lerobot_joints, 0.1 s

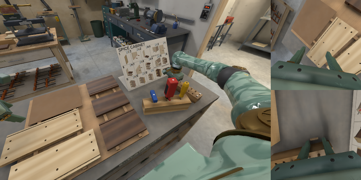R joints 63 61 -64 60 107 -95 -67, 486 -552 892, 0 0 -100, 100 3 0, 41. L joints 90 50 -80 104 101 -100 18, 549 251 1063, 38 0 -93, -85 -41 -34, 70. Torso joints 364. Base. Head -30 45. Camera 127 -41 1403, 61 -35 -71, -50 -87 0
{"right_j1.pos": 62.6, "right_j2.pos": 61.4, "right_j3.pos": -64.1, "right_j4.pos": 60.0, "right_j5.pos": 107.0, "right_j6.pos": -95.0, "right_j7.pos": -67.1, "right_grip.pos": 37, "left_j1.pos": 89.5, "left_j2.pos": 50.5, "left_j3.pos": -79.7, "left_j4.pos": 104.4, "left_j5.pos": 100.5, "left_j6.pos": -99.8, "left_j7.pos": 18.4, "left_grip.pos": 64, "t1.pos": 364.4, "forward.pos": 0.0, "left.pos": 0.0, "turn_left.pos": 0.0, "pan.pos": -30.1, "tilt.pos": 45.0}

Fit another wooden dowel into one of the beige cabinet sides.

{"right_j1.pos": 62.3, "right_j2.pos": 61.0, "right_j3.pos": -64.1, "right_j4.pos": 59.5, "right_j5.pos": 106.6, "right_j6.pos": -94.4, "right_j7.pos": -67.4, "right_grip.pos": 38, "left_j1.pos": 89.5, "left_j2.pos": 50.4, "left_j3.pos": -79.7, "left_j4.pos": 104.3, "left_j5.pos": 100.5, "left_j6.pos": -99.8, "left_j7.pos": 18.4, "left_grip.pos": 64, "t1.pos": 364.4, "forward.pos": 0.0, "left.pos": 0.1, "turn_left.pos": 0.0, "pan.pos": -29.9, "tilt.pos": 45.0}
